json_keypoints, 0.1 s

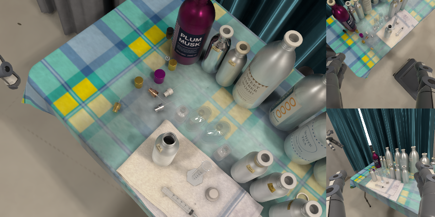R 490 -402 394, 78 63 -7, 60 -77 -20, 126, tips 0 -75 146, 12 74 147, -12 74 147. L 651 232 445, 29 -32 -90, -72 -69 1, 126, tips 0 75 145, 12 -74 147, -12 -74 147. Camera 575 -61 830, 32 20 -93, 71 -70 10
{"right": {"points": [396.5, -477.3, 402.9, 445.5, -345.8, 409.4, 533.8, -458.3, 379.6], "thumb": [0.0, -74.9, 145.6], "index": [11.5, 73.6, 146.8], "middle": [-11.5, 73.6, 146.8]}, "left": {"points": [615.7, 270.8, 552.6, 598.2, 182.0, 445.1, 703.8, 283.0, 443.9], "thumb": [0.0, 75.2, 145.4], "index": [11.5, -74.1, 146.5], "middle": [-11.5, -74.1, 146.5]}}

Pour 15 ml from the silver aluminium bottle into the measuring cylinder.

{"left": {"thumb": [0.0, 74.2, 145.4], "index": [11.5, -73.1, 146.5], "middle": [-11.5, -73.1, 146.5]}}
